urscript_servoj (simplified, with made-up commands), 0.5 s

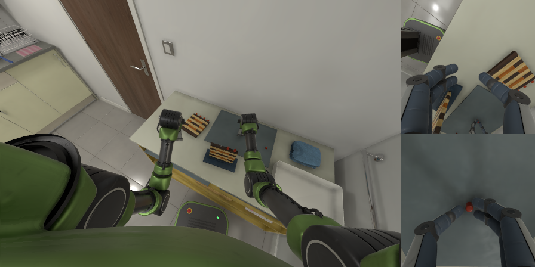R joints -8 25 71 -11 -57 -162, 681 -154 32, 0 0 -100, -99 13 0, 15, tips 0 -16 146, 12 16 147, -12 16 146. L joints -3 2 131 -11 -94 -167, 480 221 190, 0 0 -100, 97 26 0, 35, tips 0 27 145, 12 -25 146, -12 -25 147. Torso joints 713. Base. Camera 103 15 835, 53 11 -84, 21 -98 0
right: servoj([-0.1407, 0.4281, 1.2452, -0.1995, -1.0029, -2.8216])
right: rq_move(224)
right: set_thumb([0.000, -0.016, 0.146])
right: set_index([0.012, 0.016, 0.147])
right: set_middle([-0.012, 0.016, 0.146])
left: servoj([-0.0545, 0.0353, 2.2782, -0.1996, -1.6352, -2.9074])
left: rq_move(184)
left: set_thumb([0.000, 0.027, 0.145])
left: set_index([0.012, -0.025, 0.146])
left: set_middle([-0.012, -0.025, 0.147])
set_torso([0.713])
set_base([0.000, 0.000, 0.0000])

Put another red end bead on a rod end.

right: servoj([-0.1392, 0.4240, 1.2353, -0.2009, -0.9822, -2.8193])
right: rq_move(255)
right: set_thumb([0.000, -0.009, 0.145])
right: set_index([0.012, 0.006, 0.147])
right: set_middle([-0.012, 0.010, 0.146])
left: set_index([0.012, -0.026, 0.146])
left: set_middle([-0.012, -0.026, 0.146])
set_base([0.000, 0.000, -0.0005])
